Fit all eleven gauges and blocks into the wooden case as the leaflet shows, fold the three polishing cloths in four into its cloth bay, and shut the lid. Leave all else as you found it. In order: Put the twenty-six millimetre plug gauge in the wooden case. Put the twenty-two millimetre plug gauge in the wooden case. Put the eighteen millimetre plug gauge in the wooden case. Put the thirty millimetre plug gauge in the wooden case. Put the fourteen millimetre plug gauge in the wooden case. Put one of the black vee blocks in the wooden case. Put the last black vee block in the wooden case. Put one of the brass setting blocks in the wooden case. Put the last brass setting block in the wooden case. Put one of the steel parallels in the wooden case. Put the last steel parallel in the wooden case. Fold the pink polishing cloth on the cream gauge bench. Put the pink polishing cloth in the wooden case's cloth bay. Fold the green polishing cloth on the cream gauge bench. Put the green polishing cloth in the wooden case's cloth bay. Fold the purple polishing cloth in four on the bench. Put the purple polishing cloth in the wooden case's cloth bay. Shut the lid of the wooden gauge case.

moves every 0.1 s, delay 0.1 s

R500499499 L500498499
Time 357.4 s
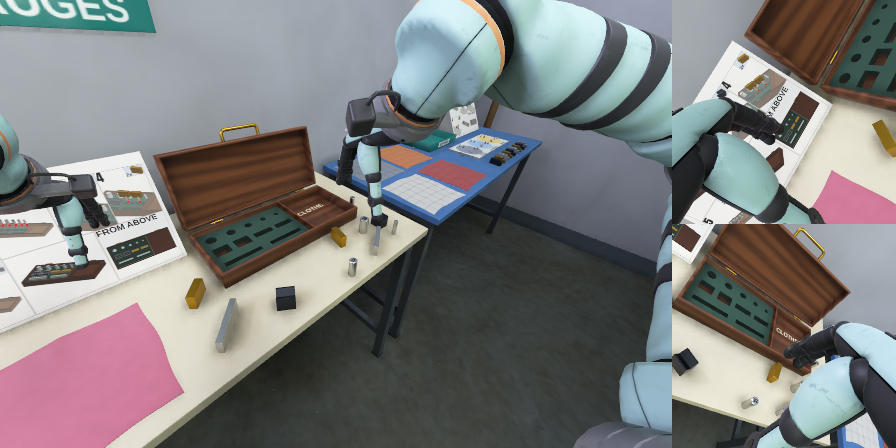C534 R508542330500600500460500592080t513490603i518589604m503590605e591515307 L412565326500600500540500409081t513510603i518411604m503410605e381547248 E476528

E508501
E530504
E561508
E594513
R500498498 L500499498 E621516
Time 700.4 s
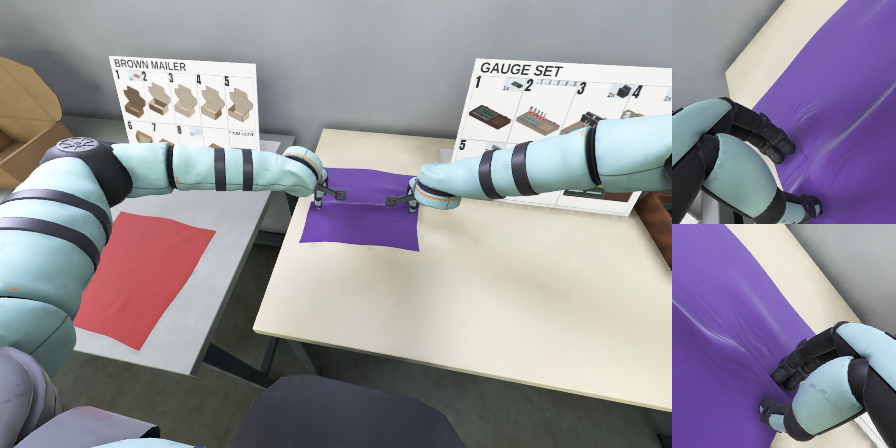C552 R541625357500600502513498599010t514532601i517552603m503559603e581535294 L485625365500600501487501401038t512487605i518438605m504436605e416558315 E511546

Rt499496502i500501501m500498501 Lt503470490i500518494m500511497
Rt499493503i500502502 Lt501486496i500510498m500508499
Rt499494502i500502501 Lt500499501i500503500m500503501
Rt500495502i500502501m500499501 Lt499503502i499501501
Lt499504502i499500500m500500501
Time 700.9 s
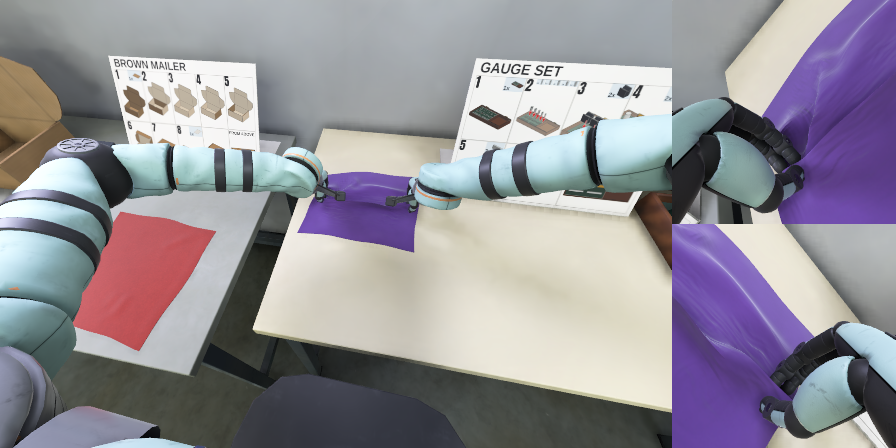C552 R541625357500600502513498599011t513530602i517551604m503556604e581535293 L485625365500600501487501401004t514465600i518450603m504447604e415558315 E511546

Rt500494502i500504501m500501501 Lt499509503i500497501m500498501
Rt500492502i500506501m500503501 Lt499513503i500493501m500495501
Rt500491502i500506501 Lt499513503i501492502m500494501
Rt500491501 Lt499513502i500492501m500494501
Rt500491501m500502500 Lt499510502i500493501
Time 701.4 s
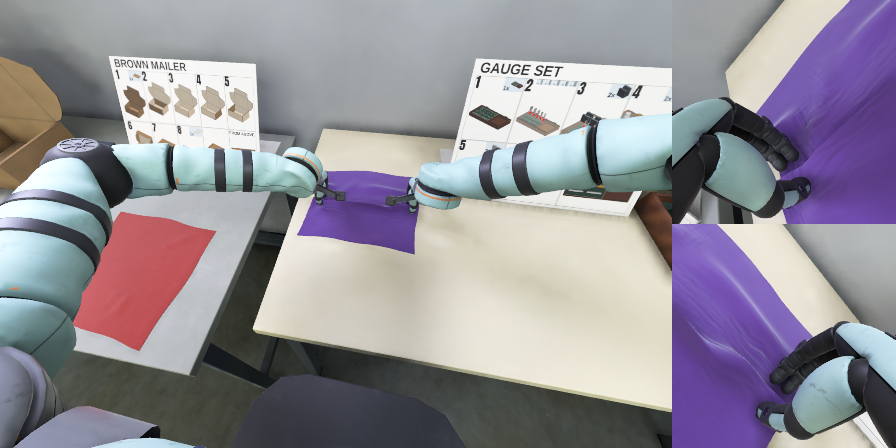C552 R541625357500600502513498599020t513524604i517557605m503558605e581535294 L485625365500600501487502401020t513476603i518444605m504443605e415558315 E511546

Rt500492501 Lt500509502i500494501m500497501
Rt499493501m500502501 Lm500498501
Rt499493501m500501501 Lt500506501
Lm500501500
Rm500499500 Li500502500
hold
Rt500496500 Lt501503501i500502500m500501500
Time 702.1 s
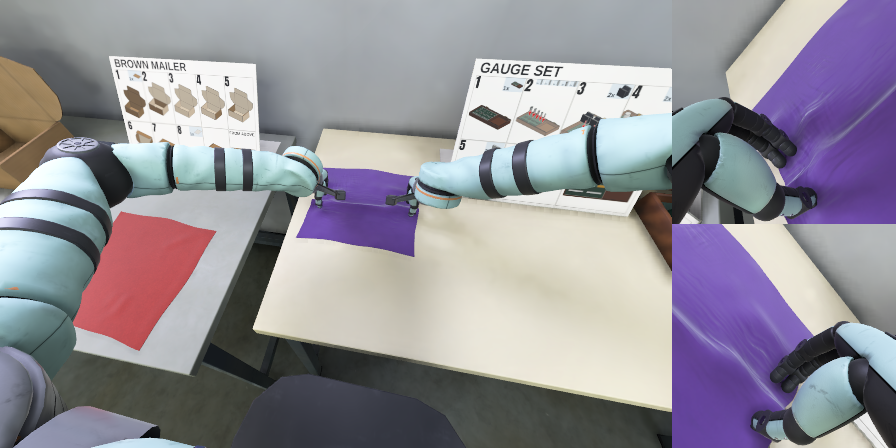C552 R541625357500600502513498599027t512519605i517558605m503559606e581535294 L485625365500600501487501401029t512482605i518440606m504441605e416558315 E511546

R501502499501500500500t500497500 L500501499501500500500i500502500
R501502498503500499500 L500501499502500500500t501502500
R501502498504500499500 L500502498502500500500t501501500
R500502498505500499500t500498501
R500502498504500500500t500499501 L501502499501500500500t501501500
R501503499502500500500
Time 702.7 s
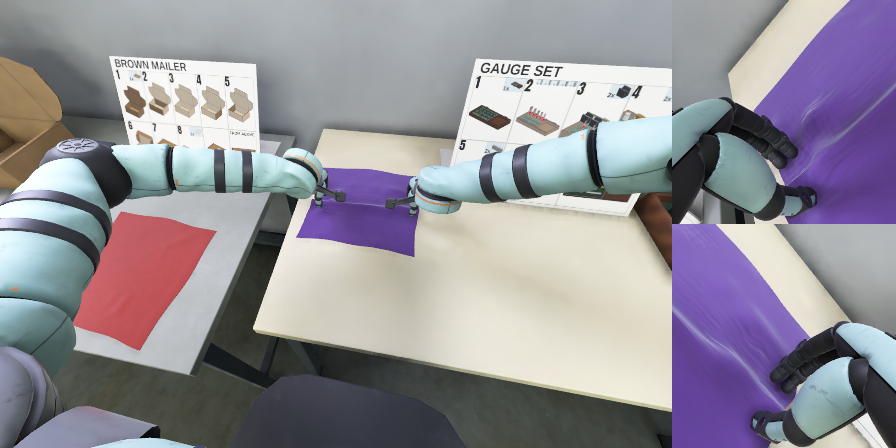C552 R541625358501600507513493599027t512518604i517558605m503558605e581535294 L485625365500600503487503401027t513481605i518442606m504441605e415558315 E511546

Rt501503500i500498500m500498500 Lt501498500i500503500m500501500
Rt501509498i500494498m500496499 L500502500t501491498i500507498m500503499
Rt502517496i500488497m500494498 Lt502485496i500510497m500505498
Rt502520494i500487496m500493497 Lt502484496i500510497m500505498
Rt501512497i500492498m500495499 Lt501491498i500505499
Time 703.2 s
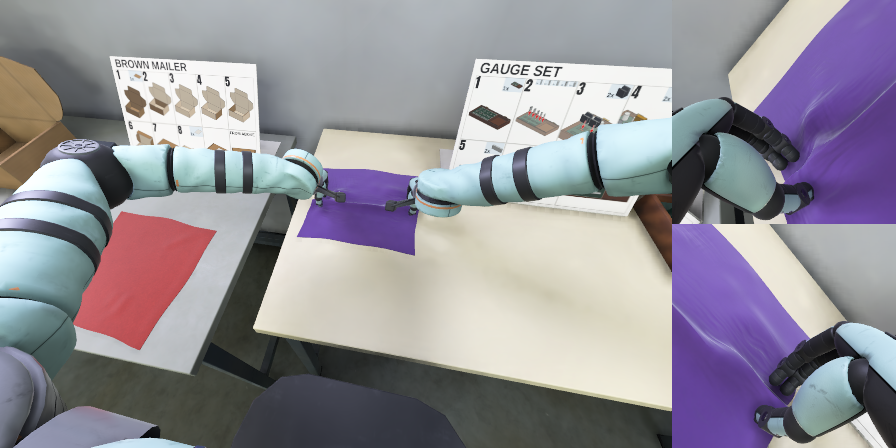C552 R541625358501600508513492599015t513526603i517552604m503555605e582536294 L485625365500600503486503401016t513475603i518448604m504444605e415558315 E511546

Rt499488504i500508503m500504502 L500499499t500498500i500501500m500501500
Rt498484505i500511503m500506503 Lt500501501i500499501m500501501
Rt498481504i500512502m500507502 Lt499502501
Rt499486503i500502501m500501501 Lt500498500i500502500m500502500
Rt499488502i500497500m500498500 Lt500495499i500504499m500503500
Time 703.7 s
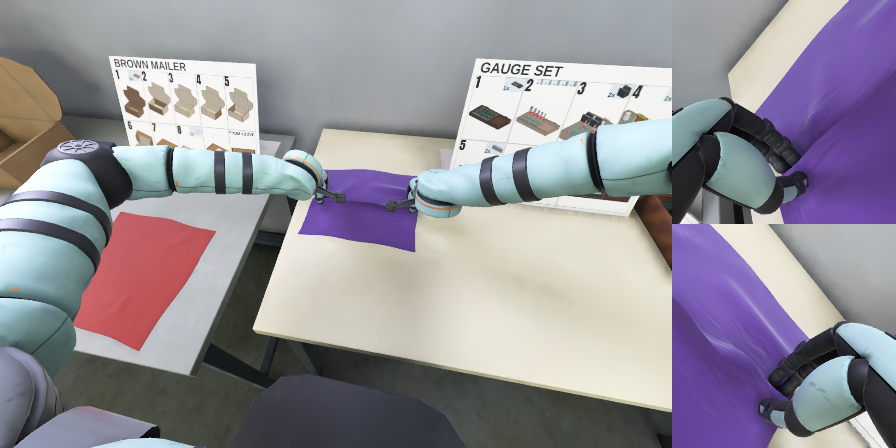C552 R541625357501600509513491599016t513528604i518557606m503556606e582536293 L485625365500600504487504401008t514469602i518451604m504447604e415558315 E511546

Rt500500501i500494500m500494500 Lt501489496i499509497m500505498
Rt501503500i500497499m500498499 Lt501485494i499511496m500506498
Rt501512497i500493498m500496498 Lt501487495
Rt501501500i500498500m500499500 Lt501490496i500507497
Rt501505499i500495499m500497500 Lt501491497i500507498m500502500
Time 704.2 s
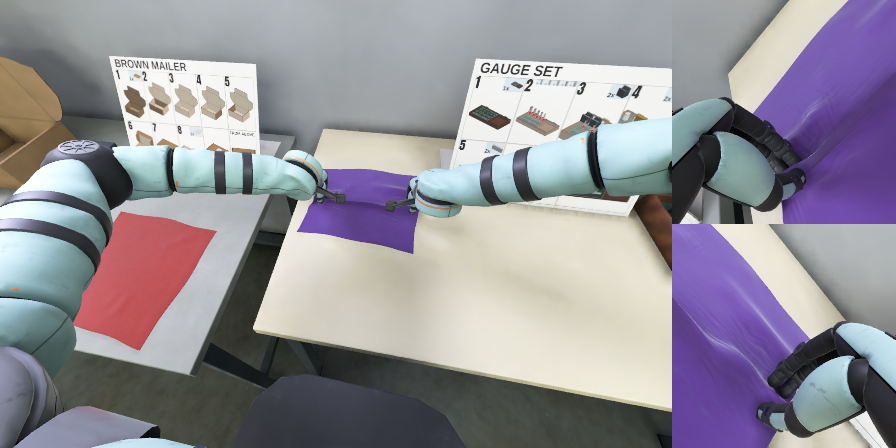C552 R541625357501600508513492599011t512528604i518552605m503553605e582536294 L485625365500600504487504401001t513466602i517454603m503452603e415558315 E511546

Rt501507497i500493498m500496499 Lt501494498i500506498m500501500
Rt502517493i499486495m500492497 Lt501487495i500510496m500504499
Rt503521489i499485493m500491496 Lt502482492i499514494m500506498
Rt503519491 Li499513494
Rt503522488i499484492m501493497 Lt503477488i499517492m501507497
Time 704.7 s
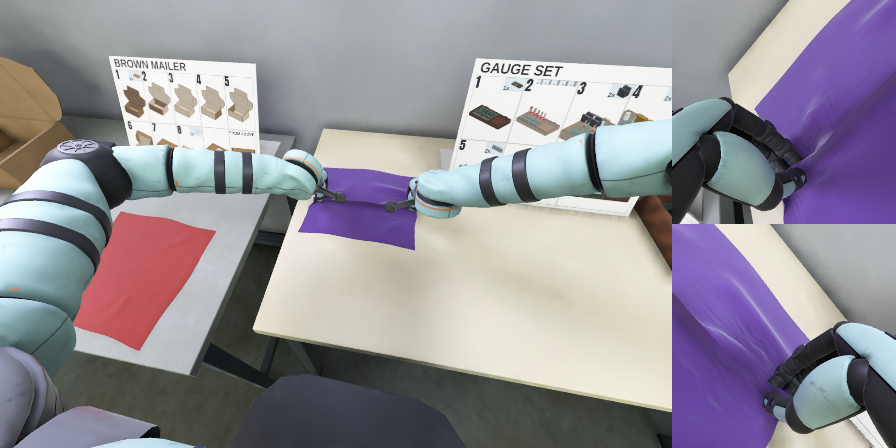C552 R541625357501600509513491599000t513535602i517546604m503546603e582536293 L485625365500600504487504401000t514466602i517454604m503453603e415558315 E511546

Rt503523488i499483492 Lt504476488i501518492m501507497
Rm501493497 Lt504476487i500519491
Rt503523488 Lt503475487m500508497
Rt503523487i497482491m500492497 Lt503475486i499520490m500508496
Rt503524487
Ri497481491 Lt503474486m501508496
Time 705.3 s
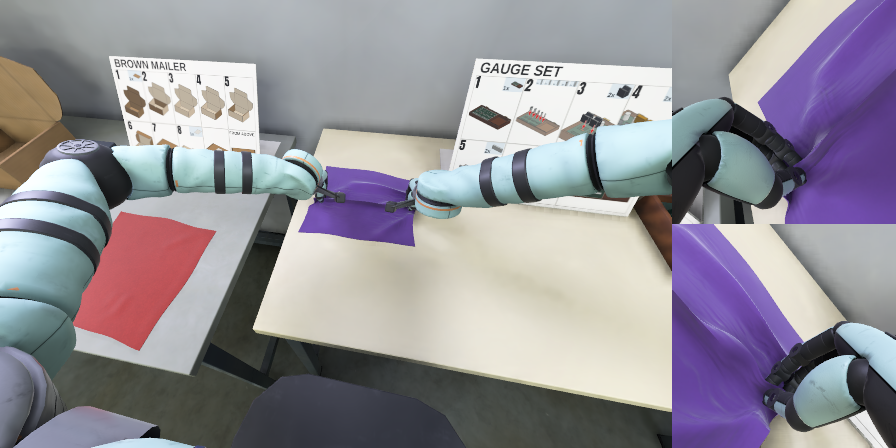C552 R541625357501600509513491599000t514537602i519546604m504545603e582536293 L485625365500600504487504401000t514465602i518453604m503454604e415558315 E511546

hold
Ri499480490m500492496
R500498499t504525486 L500499499i497521490m500509496
R500494499 L500495499
R501489499499500500500m501492496e498490499 L500490500
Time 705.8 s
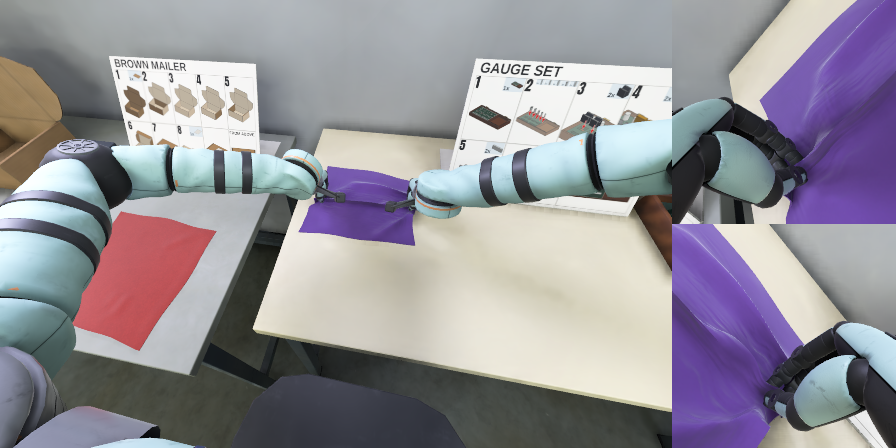C552 R541625357501600509513491599000t513536602i518546605m503544604e582536293 L485625365500600504487504401000t515465603i519453605m505454604e415558315 E511546

R501484499 L500484499t503472485
R500480499499500500500 L500480498i498521489
R500479498498500500500 L500479498
R501478499498500501500 L500478499i498522489m499509495
R501478499498500501500 L501478499
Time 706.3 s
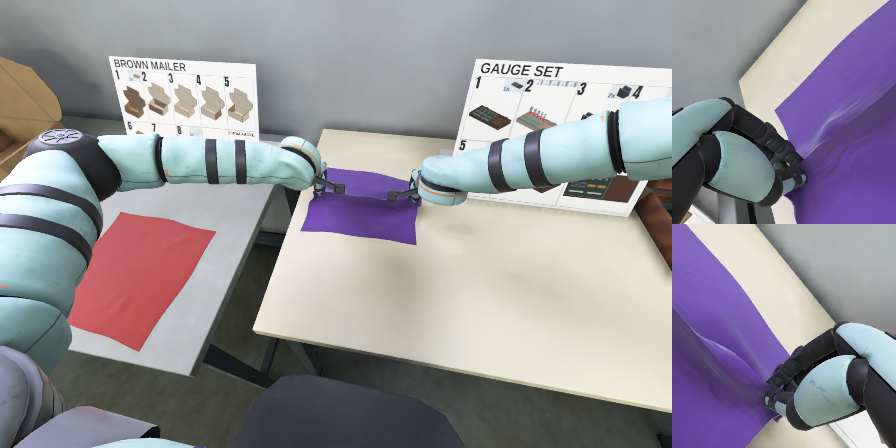C552 R541617357501600506513494599000t513537602i518546605m504544604e582529292 L485617365500600504487504401000t514466603i517454605m505455604e414554315 E511546

R501478499498501500500 L501478500499500500500
R500478499 L500478500499501500500t503472484e501485501
R500478498499501500500 L500478499t503472484i498523488m501507497
R500478498 L500478499499501500500
R500478498499501500500 L500478500
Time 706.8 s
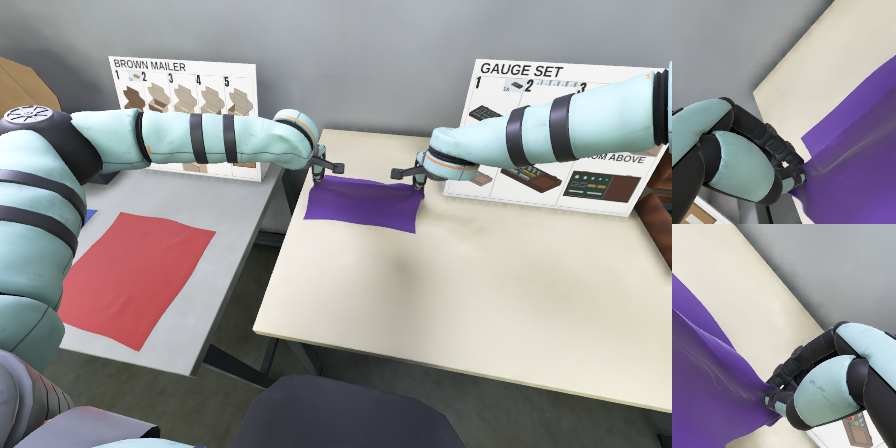C552 R541606357501600503515497599000t513537602i518546605m504544604e582520289 L485606365501600503486503401000t514465603i518454605m503458603e413546314 E511546

R500478498498501500500 L501478501499501501500
R500478498 L501478500t503471484i497523488
R501478498499501500500 L501478500499501500500
R501480498 L500479500499501500500
R500482498499501500500 L500482500499501500500i497524488m502506497
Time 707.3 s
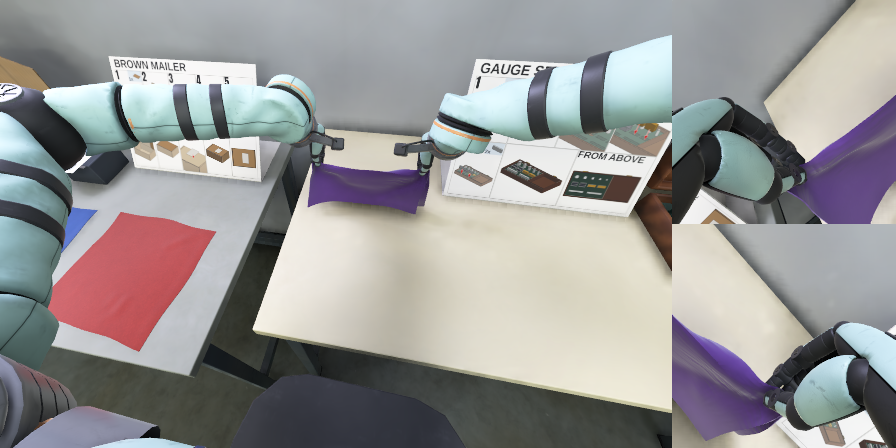C552 R541594356500600501516499599000t513537602i518546605m504544604e583513286 L485595366500600501484501401000t514464603i518454606m502460603e412540314 E511546

R500486498 L500486500499501500500
R500490499 L500490500
R500494499 L501494499i497524487m500507496
R501497499500501501500
Lt503470483
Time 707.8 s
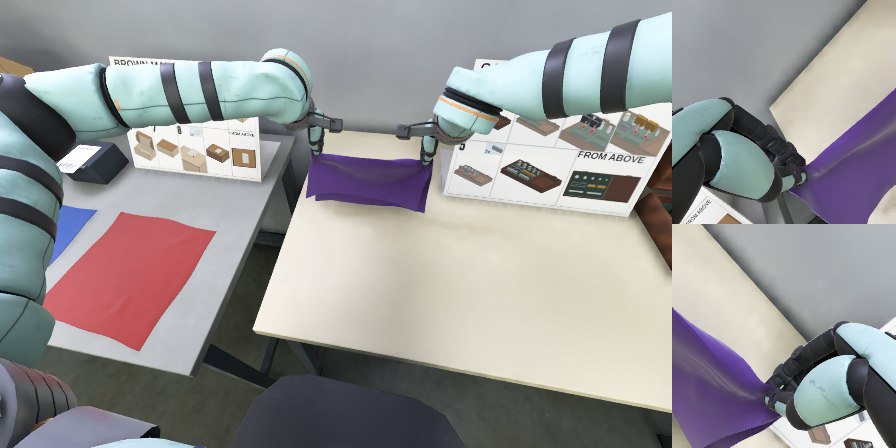C552 R541588356501600500517500599000t513537602i518546605m504544604e583510284 L485588366500600500483500402000t515465604i518455606m505459604e412537314 E511546

R500498498500500500500 L500498499
R500498498
hold
hold
hold
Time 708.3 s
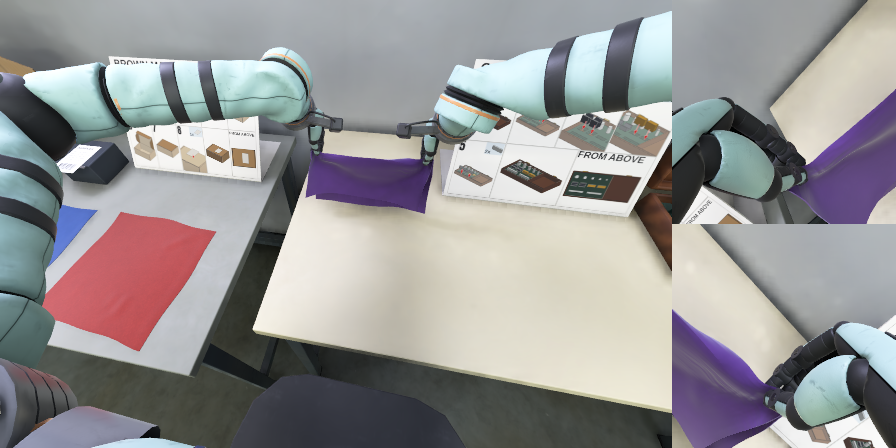C552 R541588356500600500518500598000t513537602i518546605m504544604e583510284 L485588366500600500483500402000t515465604i518454606m505459604e412537314 E511546

hold
hold
hold
hold
hold
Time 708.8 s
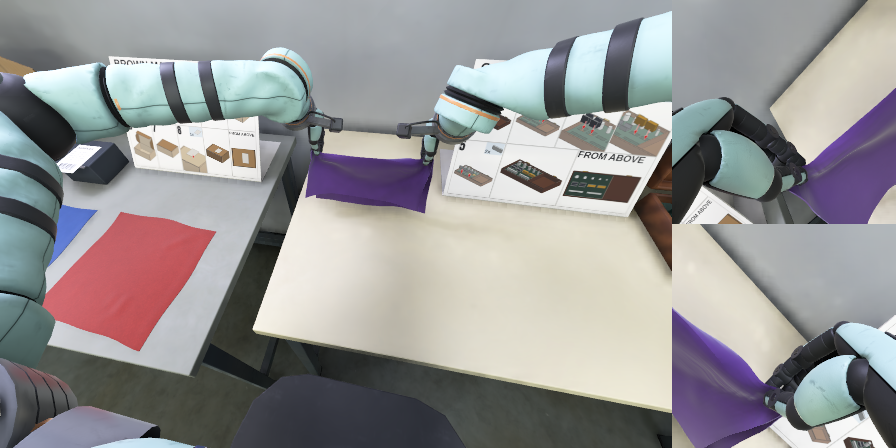C552 R541588356500600500518500598000t513537602i518546605m504544604e583510284 L485588366500600500483500402000t515465604i518454606m505459604e412537314 E511546

hold
hold
hold
hold
hold
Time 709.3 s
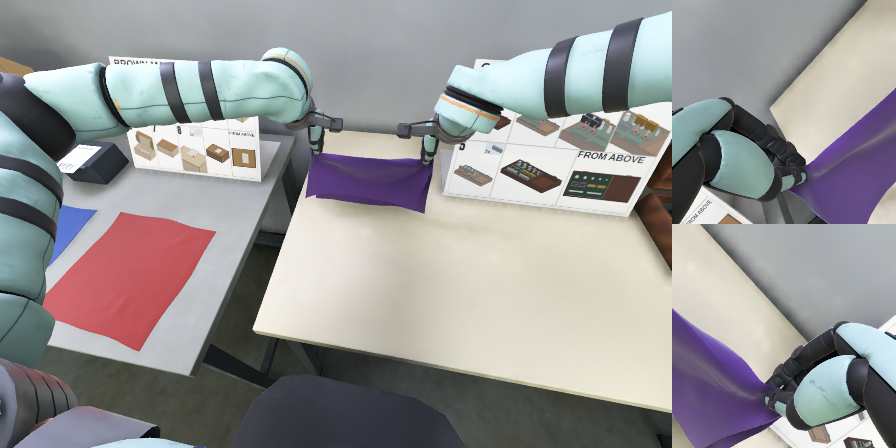C552 R541588356500600500518500598000t513537602i518546605m504544604e583510284 L485588366500600500483500402000t515465604i518454606m505459604e412537314 E511546

R500503499 L500503498
R500508499 L500508498
R500512498 L500512497
R500515496 L500514496
R499516492501500500500 L499515492501500500500
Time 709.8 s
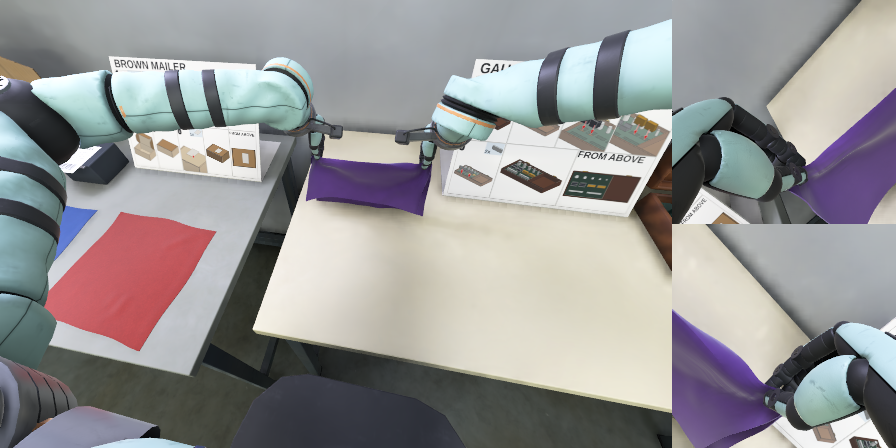C552 R541592356500600500518500598000t513537602i518546605m504544604e583512285 L485592366500600500483500402000t515465604i518454606m505459604e412539314 E511546

R498516488 L498515487
R498515485 L498515484
R498515483501499500500 L498514483501500500500
R498515483 L497514483
R497515484501500500500 L497515484
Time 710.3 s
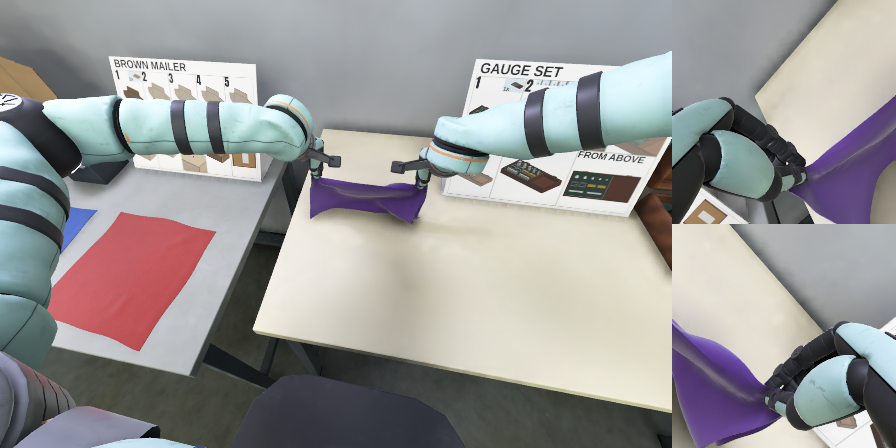C552 R540601350500600501517499599000t513537602i518546605m504544604e584515286 L484601360500600501483501402000t515464604i518454606m505459604e410543313 E511546

R497514484 L498515484
R498514483 L498514484501500500500
R498515482 L497514483
R497514483501500499500 L497514483501500500500
R497513483 L497513483
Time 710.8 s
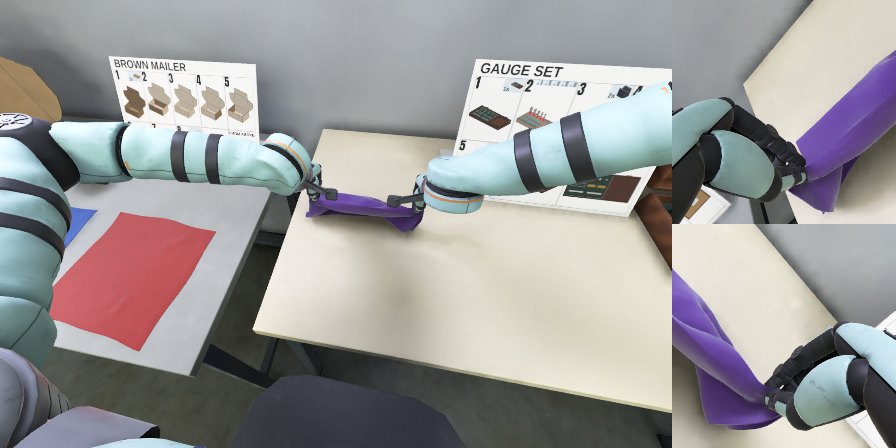C552 R538610342500600502517498598000t513537602i518546605m504544604e584519288 L483610351500600503483503402000t515464604i518454606m505459604e407548312 E511546

R497514482501500500500 L497513482501500499500e498507498
R498514482 L497513482
R498513482501500500500 L498513483501500500500
R497513482 L498513482
R497512483501500500500 L497512482501500500500
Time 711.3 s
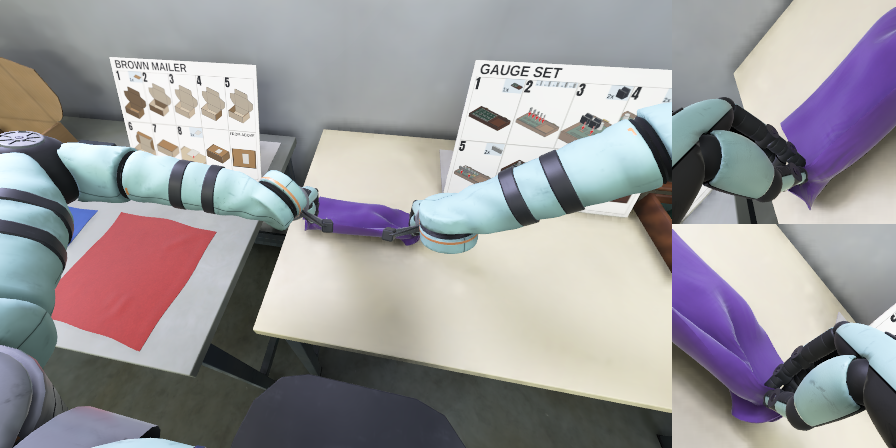C552 R537618333501600504517496598000t513537602i518546605m504544604e583523290 L481618342501600504483505402000t515464604i518454606m505459604e405553311 E511546

R498510484 L497510484
R498507486 L498507486
R499504489 L499504489
R499503492 L499502492i497525487
L499502496
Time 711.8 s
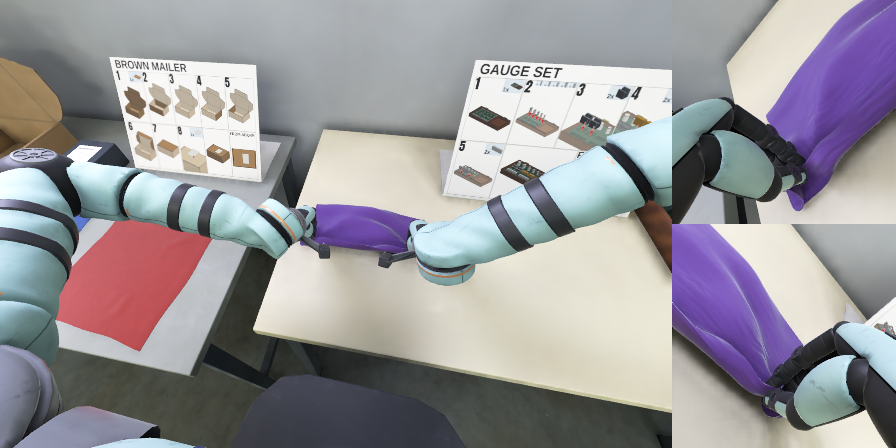C552 R536624325501600505517495598000t513537602i518546605m504544604e581527292 L480623335501600506483506402000t515464604i519454606m505459604e404558310 E511546

Lm500508495
hold
hold
hold
Li497525487
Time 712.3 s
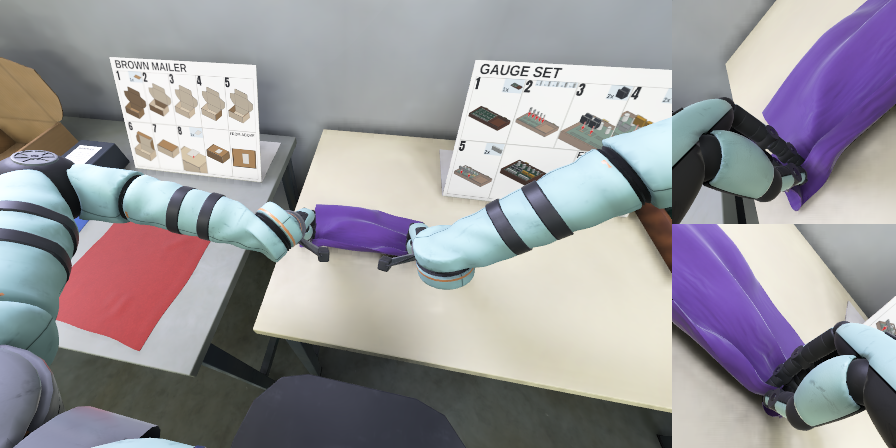C552 R535624325501600505517495598000t513537602i518546605m504544604e581527292 L480624334501600505483505402000t514464604i518455606m502461603e404558309 E511546

Lm502506497
Lt503470483
hold
hold
Lm500508495
hold
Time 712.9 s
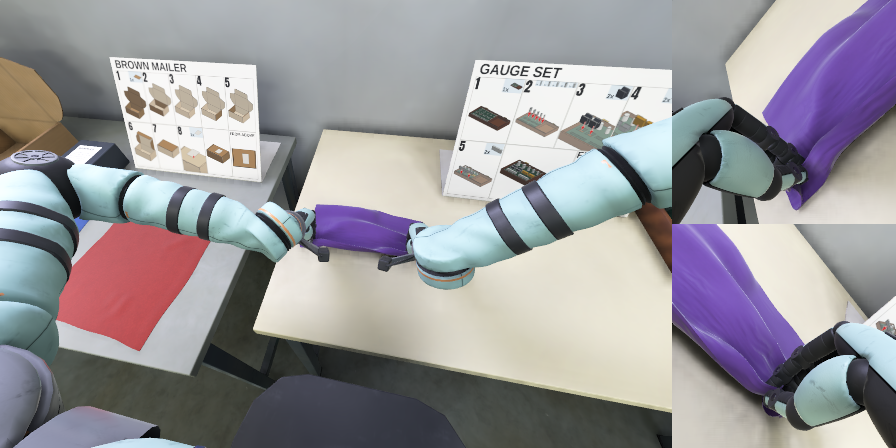C552 R535624325501600505517495598000t513537602i518546605m504544604e581527292 L480624334501600505483505402000t515464604i519455606m505460604e404558310 E511546

R500499497t502517492i499487494m500497498 L500499498t501478489i497517492m500502498
R500498495t500499499i500501499m499507500 L500499495499500501500t499499497i499498499m500489501
R500498494499501500500t500484502i500513501m499513501 L499499494t498516501i499490499m500483502
R500498495t500480502i500515500m499515501 L499498495499500501500t498519501i499487499m500479502
R499497495499500500500t500481502m500512501 L499497495t498520501i499484499m500483501
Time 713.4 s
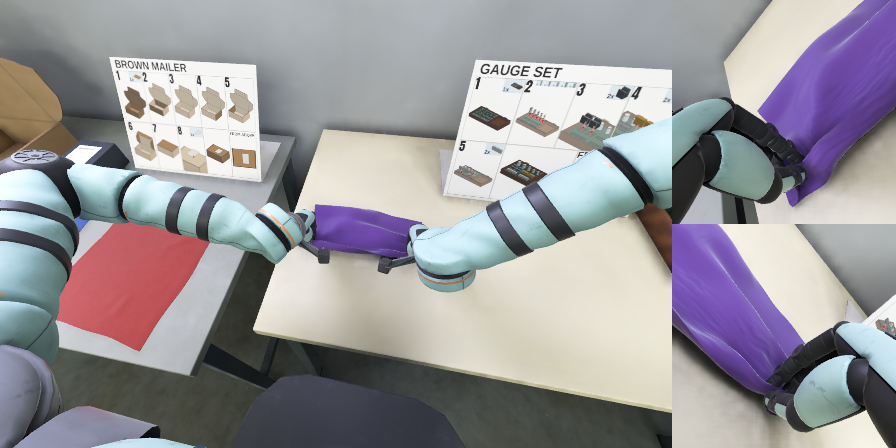C552 R535624323501600504518495598002t513534602i518549604m504550604e581527292 L480624333501600504483504402000t514465603i519452606m503453604e404558309 E511546

R499497494t500491501i500506500m500506501 L500497495499500500500t499509500i500491500m500492500
R499498494499500500500 L500498495498500500500m500498500
R500498495498500500500 L500498495m500501500
R500498495t500501500i500499500 L500498494499500500500t500499500i500501500
R500498495499500501500 L499497494
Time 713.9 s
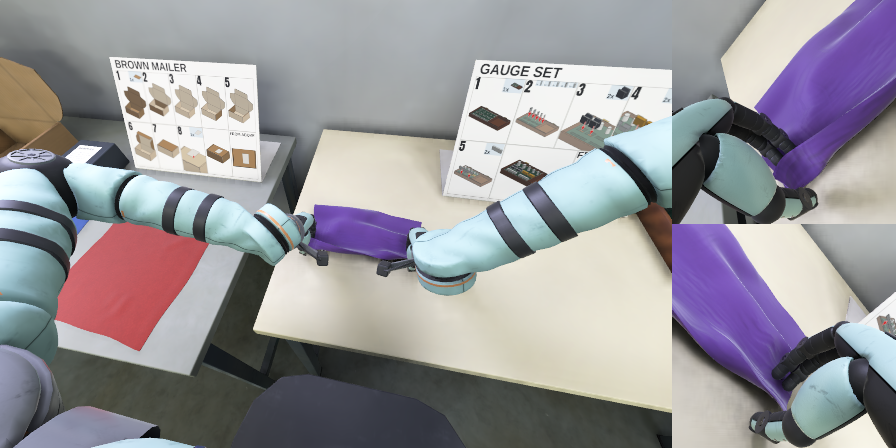C552 R535624321501600502518498598031t513517604i518561605m503561605e581526292 L479623330500600502483502402031t512483604i518439605m503439605e404557309 E511546

R499498495 L499497495499500501500
R499498494499500500500 L500498495
R500498494499500500500 L500498495499500500500
R500498495499500500500 L499498494498500500500
R500498495499500500500 L500497494
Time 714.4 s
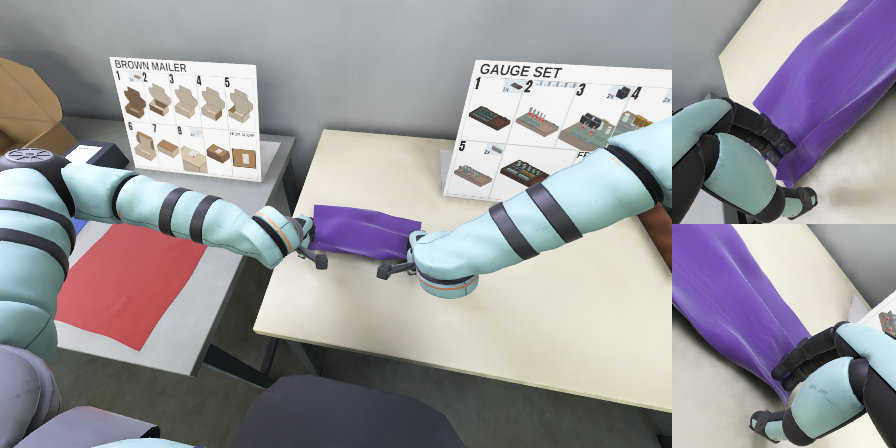C552 R534623318500600500518500598030t513518604i518560605m503561606e581526291 L479623328500600500483500402030t512482604i518439605m503439605e403557309 E511546

R499497495499500500500 L500497495
R500493496499499500500 L500493496
R500489497 L500487498e501489502
R500484499501498500500 L500480499
R500480500501497500500 L499476500501500500500
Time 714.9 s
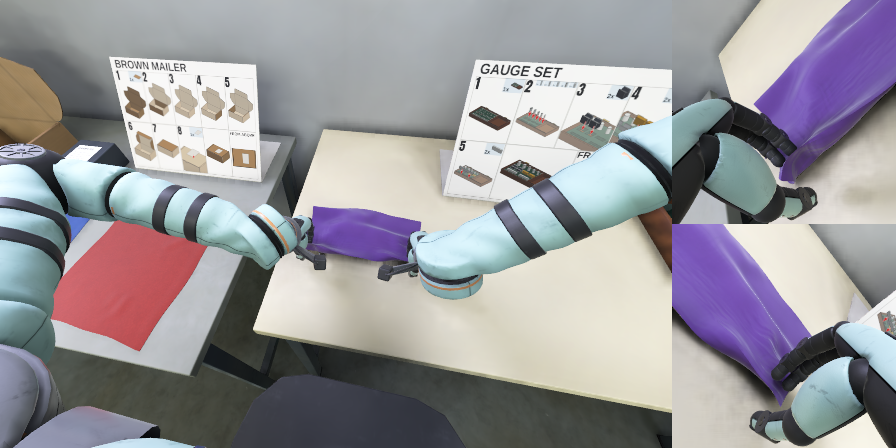C552 R534621316500600498517501599030t513518604i518560605m503561606e582523290 L478620326500600499483499402030t512482604i518439605m503439605e403554309 E511546

R500478500501496500500 L494475503
R500479501501494500500t500498500i500503500m500502500 L489475505t500503500i500497500m500497500
R500482502501490500500t500492500i500508500m500508500 L484478509t500509500i500492500m500492500
R500485504502486500500t500486500i500513500m500513500 L480481512t500513500i500487500m500488500
R501487505502485500500t500487500i500512500m500513500 L478482513
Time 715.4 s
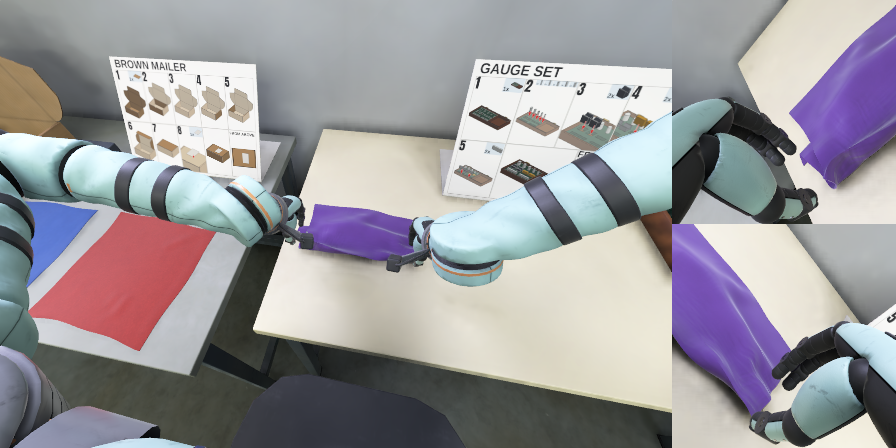C552 R534610317500600501506499600034t513516604i518563605m503563606e586515286 L474608329500600500482500402035t512484604i518437605m503436605e397545306 E511546

R501489505501485500500i500508500 L478482512
R500490505501486501500e508495492 L481484511
R500491504501489501500 L485486509
R501493503501492500500 L489490506
R501495502501495500500 L492493504
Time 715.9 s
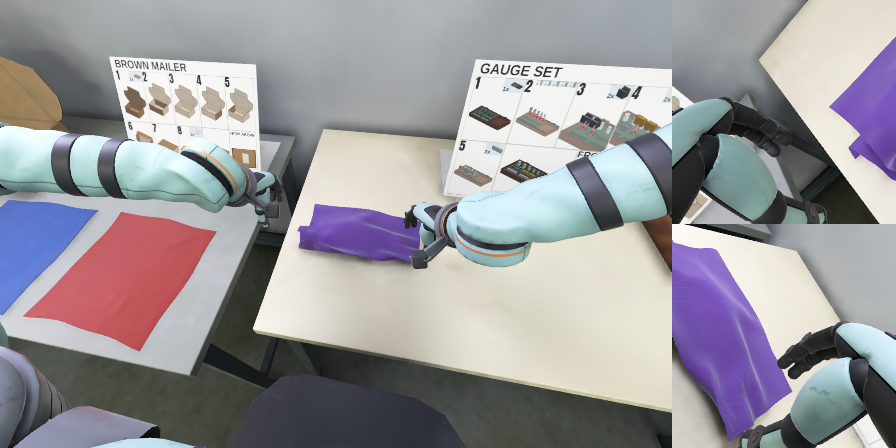C552 R534605321499600503479497598059t513503604i518575605m503576606e591511281 L463599336500600500482500402056t512495604i518426605m503427605e387537297 E511546

R500497500500497500500 L496495502
R500498499500499500500
hold
hold
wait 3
L501499498
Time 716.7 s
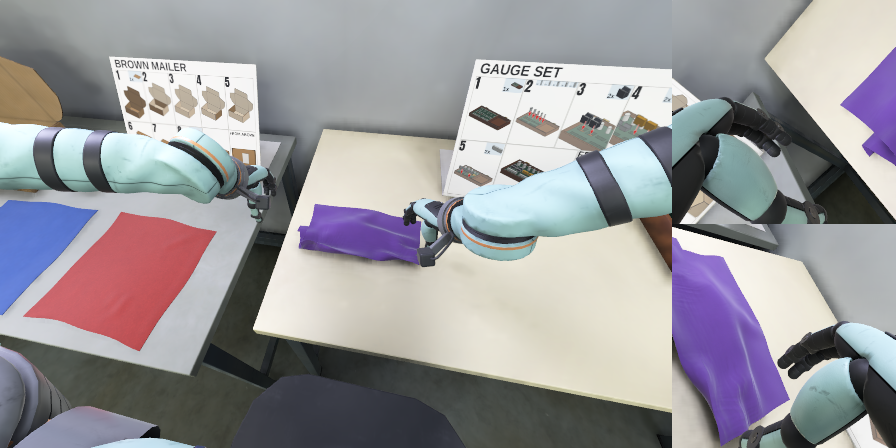C552 R534604321500600504474496597060t513503604i518575605m503576606e592511280 L461598337500600500483500402056t512495604i518426605m503427605e386536295 E511546

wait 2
R501501499500502500500t500503500i500497500m500498500 L504501498t500496500i500502500m500502500
R500503498499505500500t500509500i500492500m500492500 L507504497501499500500t500494500i500505500m500505500
R500505498499507500500t500511500i500489500m500488500 L511507496t500494500
R500506498499509500500t500505500i500497500m500499499 L513509495t500495500i500505500m500505500
R500508497498510500500t501515498i500490499m500496499 L515511495500499500500t500495500i500505500m500505500
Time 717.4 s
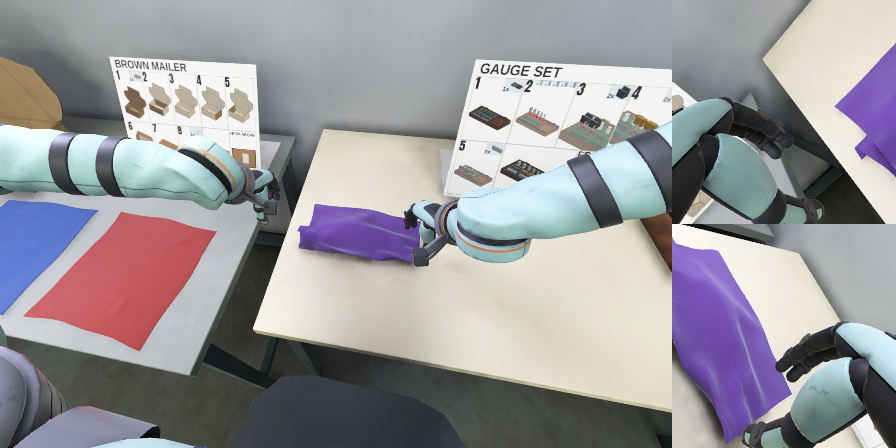C552 R534606321500600503481497598047t513510605i518568605m503569606e591512282 L463600336500600500483500401048t512491604i518430605m503430605e388538298 E511546

R499509497498511500500t500502500i500497500m500497500 L517511494i500505500m500505500
R499509497498511500500t500506500i500494500m500495500 L518512494500499500500t500496500i500503500m500501500
R500508497498511500500t501516497i500488498m500491499 L517512494t501487498i499509499m500504499
R500508497498512500500t499498500i500501500m500498500 L517512494500499499500t500498500i500502500m500501500
R499509497498511500500 L517512494t501491499i500507499m500505500e517511512
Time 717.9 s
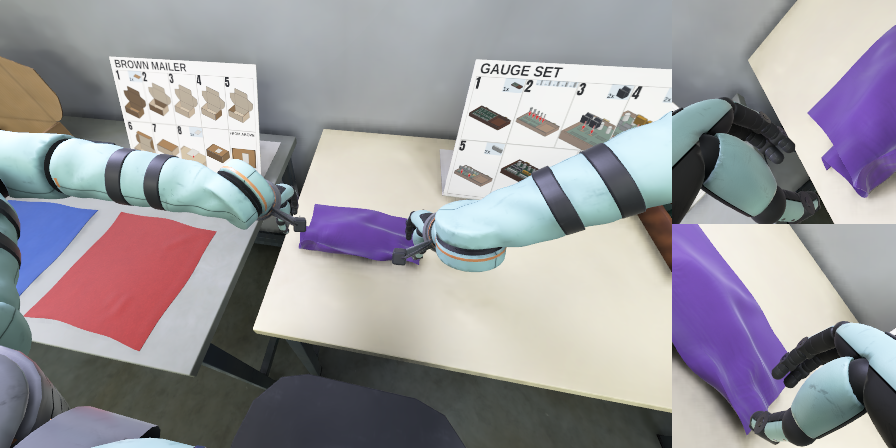C552 R533611320500600499501501600029t513520604i518560605m503563605e586515286 L472607334499600500485500401035t513484604i518437605m503435605e396545305 E511546

R500511497499508500500 L515514494t500505501i500497501m500499501e518510511
R500513498500504500500 L513515495500499500500i500497500e515513509
R500515498m500501500 L509517496m500498500
R500515498 L506519497i500498500
R500513499 L503517498
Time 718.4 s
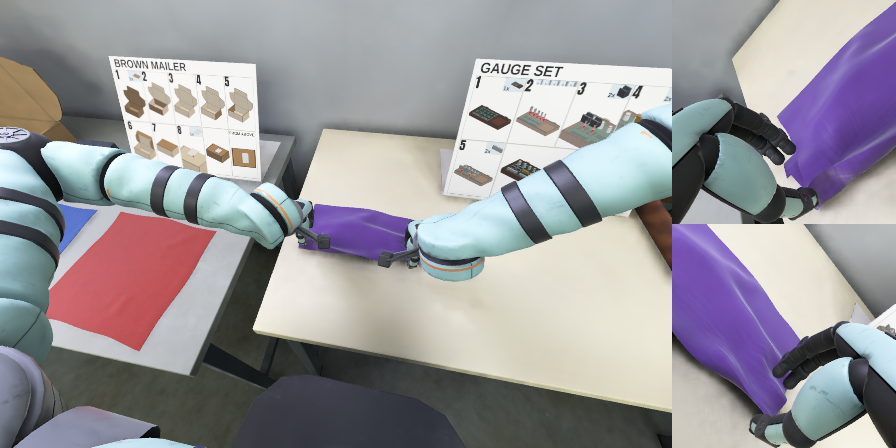C552 R533618319499600497513503599035t512516604i518563605m503563605e582521289 L479616331500600500487500401034t513483604i518437605m503436605e404551310 E511546

R500510499500500500500 L502513498t500501500
R500507498 L501509498
R501504499 L500506499
R501502499
hold
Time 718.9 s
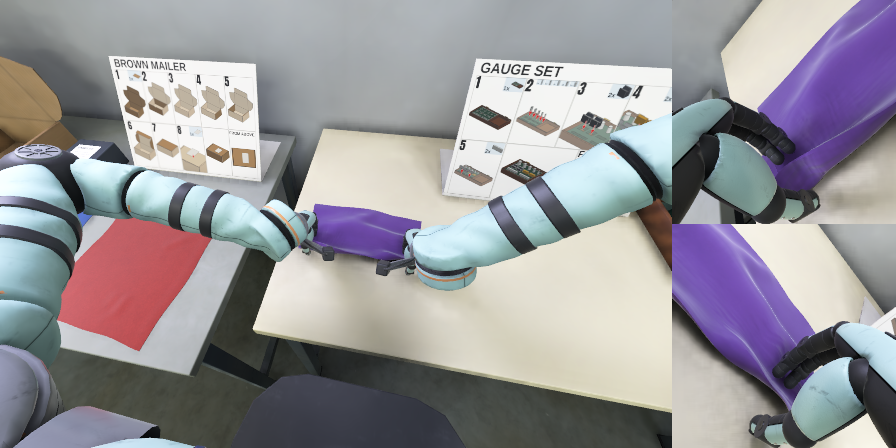C552 R533624319500600497514503599035t512515604i518563605m503564605e581525291 L480624331500600500487500401035t513485604i518436605m503436605e406557310 E511546

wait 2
R500499500t501503500i500497500m500497500 Lt500497500i500503500m500503500
Rt501506500m500498500 Lt500494499i500504499m500502499
R501499501t500502500i500499500 Lt500498500i500502500m500502500
Rt500504500i500496500m500495500 Lt500496500i500505500m500504500
R501499501t500503500i500496500
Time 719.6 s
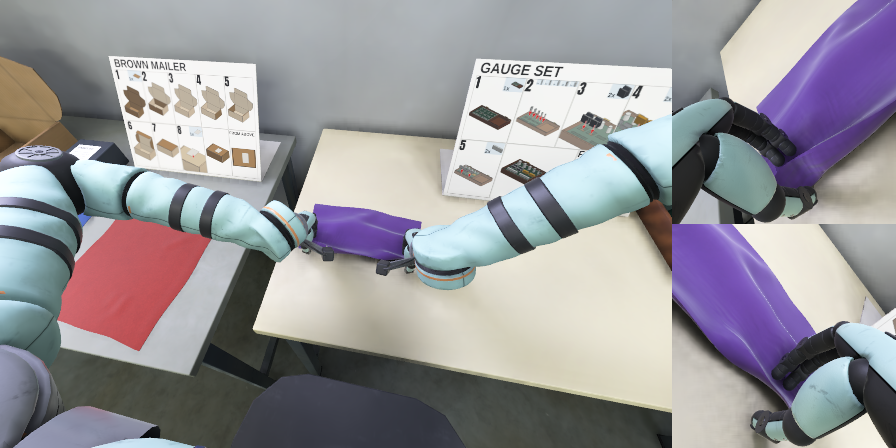C552 R533624320500600497513503599029t513519604i518561605m503562605e581526291 L480624331500600500487500401029t513481604i518439605m503439605e405557310 E511546

Ri500496500m500495500 Lt500497500i500505500m500504500
R501499501t500503500i500496500m500495500 Lt500496500i500505500m500504500
Rt500506500i500496500m500495500 Lt500494500i500505500m500507500
R501499501t500504500i500496500m500495500 Lt500496500i500505500m500504500
Rt500503500i500496500m500495500 Lt500496500i500505500m500505500
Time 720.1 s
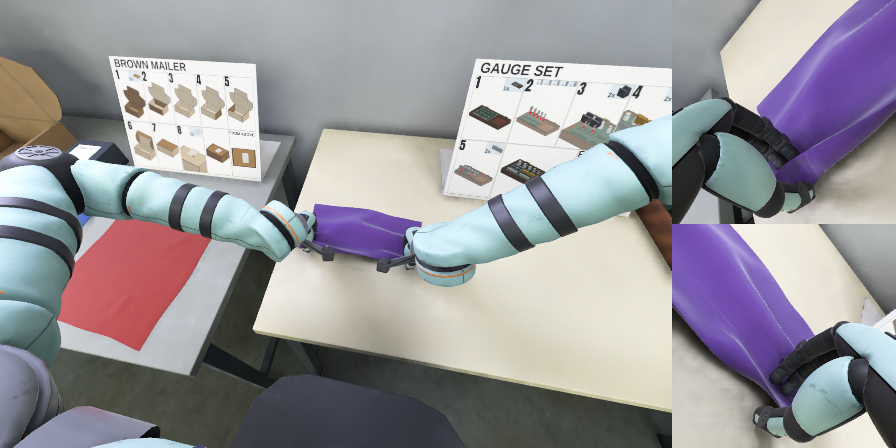C552 R533624321500600497513503599019t513523604i518555605m503555605e581526291 L480624331500600500487500401019t513477604i518446605m503445605e405557310 E511546

R500499501t500503500i500496500m500495500 Lt500496500i500505500m500505500
R500499501t500504500i500496500m500495500 Li500505500
R501499501i500496500m500495500 Lt499496500i500505500m500505500
Rt500504500i500496500m500495500 Lt499496500i500506500m500505500
Rt500504500i500496500m500495500 Lt500496500i500506500m500505500
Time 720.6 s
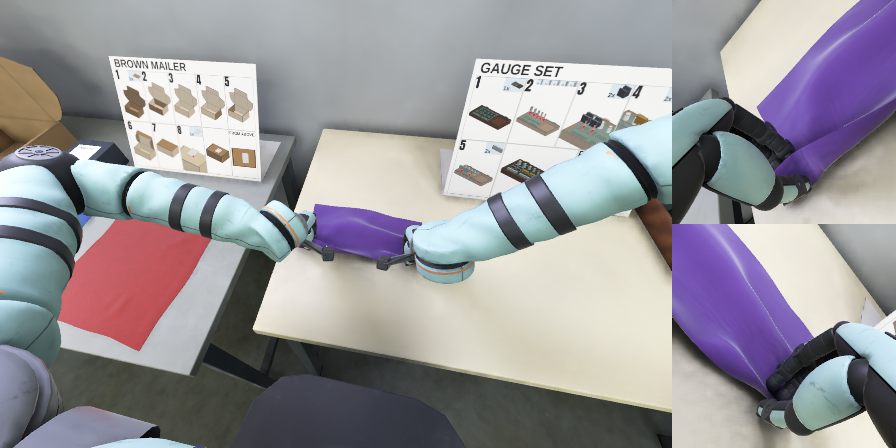C552 R533624322500600497514503599007t513528604i518549605m503547605e582526291 L480624331500600500487500401006t513471604i518453606m503452605e405557310 E511546

Rt500504500i500496500m500495500 Lt500495500i500507499m500505500
Rt500504500i500496500m500495500 Lt500494500i500507498m500505500
Rt500505500i500495500m500494500 Lt500493499m500506499
Rt500506499i500495499 Lt500493498m500502499
Rt500503499i500494498 Lt502479492i498514494m501507496
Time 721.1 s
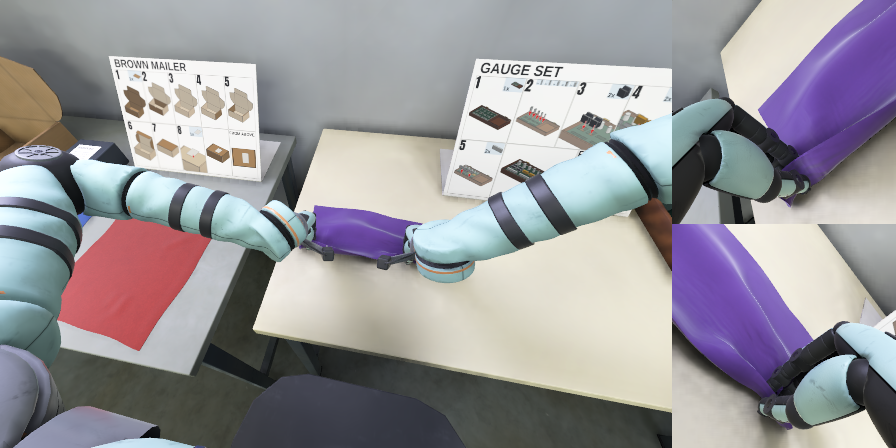C552 R533624322500600497513503599001t513530605i518545606m503542606e582526291 L480624331500600500487500401001t513470606i518457606m503457606e405557310 E511546

Rt501513496i499493497m501495497 L501500499t504467484i496521489m501511494
Rt502525490i498485494m501491495 Lt505463480i496525486m501513493
Rt504536482i497479489m502487492
Rt505537480i497477487m502486491
Rt505538480i497478488
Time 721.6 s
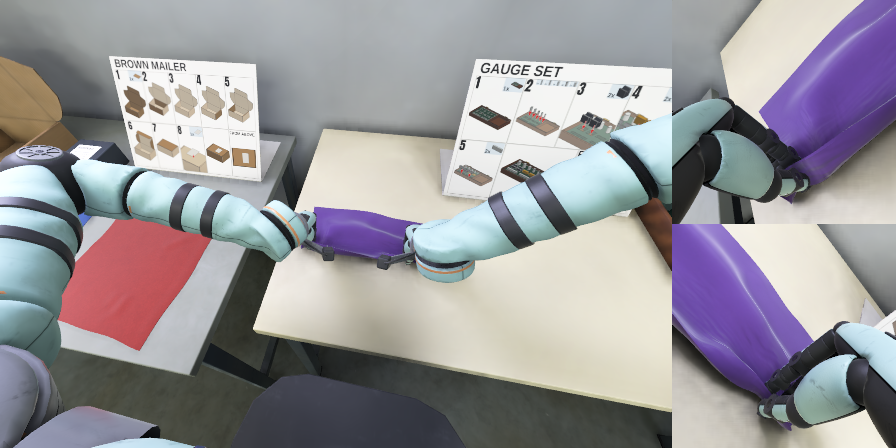C552 R533624322500600497513503599000t512529606i518542606m501541607e582526291 L480624331500600500487500401000t513469605i518458605m505457606e406557311 E511546

R500500500
R500500500
hold
hold
R500497499 L500497499
R500493499500501500500 L500493499500501500500
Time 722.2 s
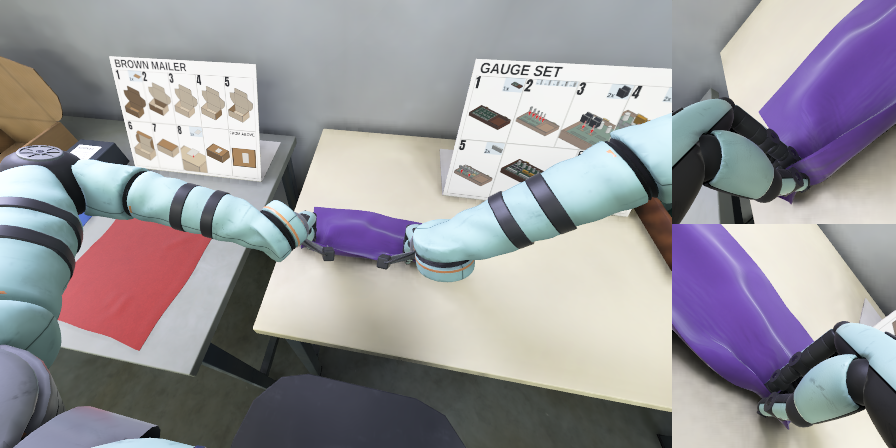C552 R533624322500600497514503599000t513530606i518542605m503542607e582526291 L480623331500600500487500401000t513469605i518458605m505457606e406557311 E511546

R501488499 L500488499
R501483499501501500500 L500482499500501500500
R500479499 L500479499500501500500
R500477498501501500500 L500477498500501500500
R501477498501502500500 L500477499499502501500
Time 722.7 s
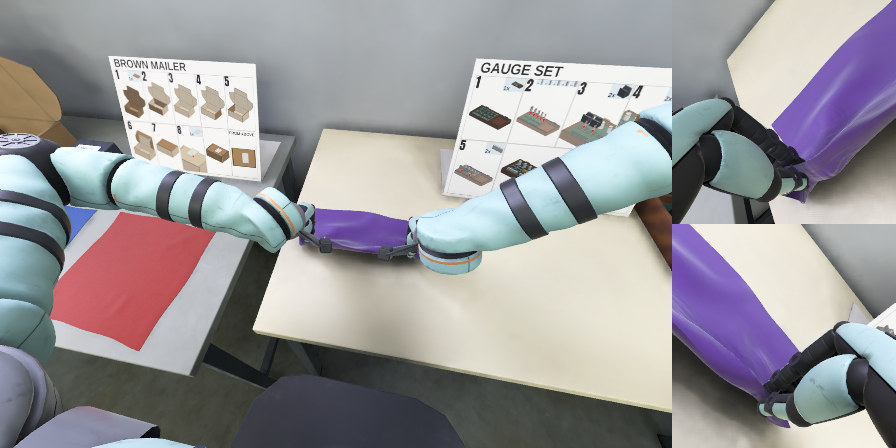C552 R533616322499600498515503599000t513530606i518542605m503543607e582521289 L480616331500600500485500401000t513468605i519459605m505458606e404553310 E511546

R501477499500502500500 L500477499499502501500
R501477499 L501476499
R500477499 L501477499
R500477499 L500477499499500500500e499482499
R501477499 L500477499
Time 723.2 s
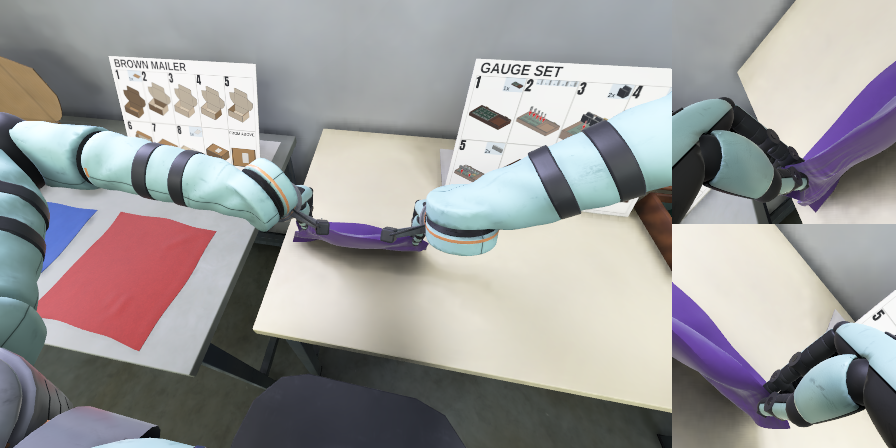C552 R534604322499600498517502598000t513530606i518542605m503543607e584511285 L480604331500600499483499402000t512468605i519459605m505458606e403544310 E511546

R500476498 L500476498
R500476499499500500500 L501476498
R500479499 L501479499
R500482499 L500482499499500500500
R500486499 L500486499
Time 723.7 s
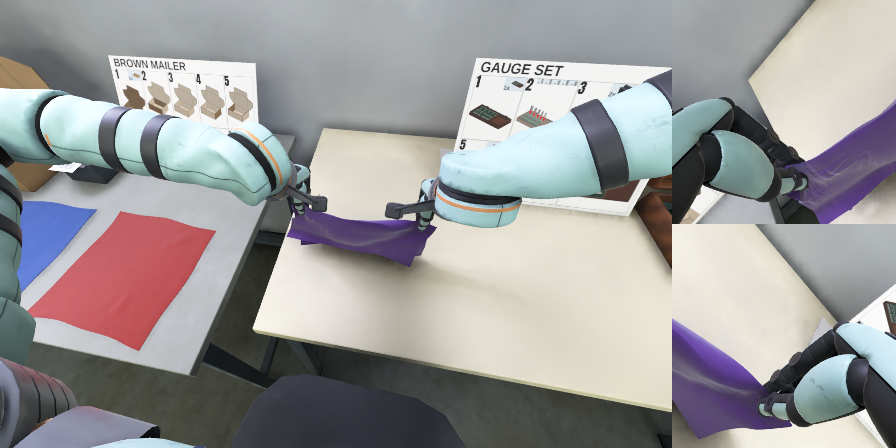C553 R534592322499600497517503598000t513530606i518542605m503543607e586503279 L480592331500600498483498402000t512468605i519459605m505458606e402535308 E511546

R501490499 L501490499
R501494499 L500494499
R500497498 L500496499
hold
hold
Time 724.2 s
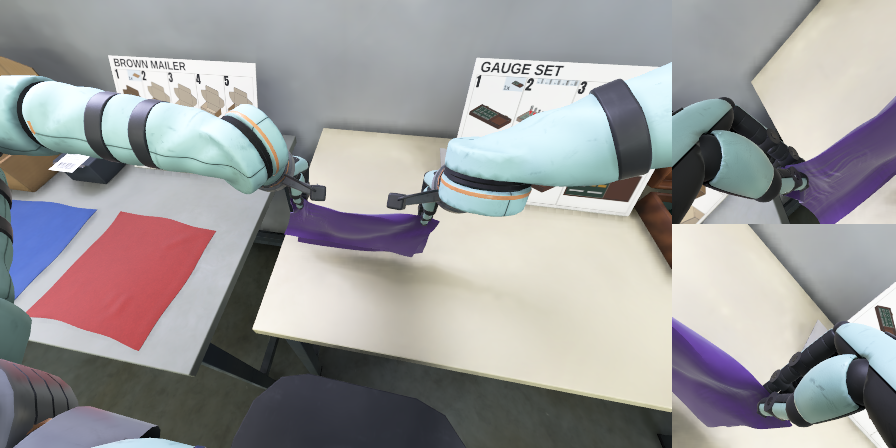C553 R534589322499600497517503598000t513530606i518542605m503543607e587501277 L480589331500600497483497402000t512468605i519459605m505458606e402533308 E511546

hold
hold
hold
hold
hold
